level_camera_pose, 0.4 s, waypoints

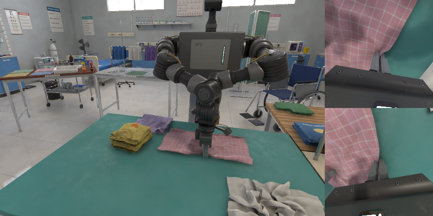R 190 483 666, 6 100 4, -27 5 -96, 6. L 231 483 815, -4 100 -2, 27 3 96, 3. Base. Camera 1277, 0 37 93, 100 0 0
R547621416506600504473505404006 L558621454496600498527503596003 B500500500

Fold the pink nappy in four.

R547620416506600504473506404018 L558620454496600498527503596018
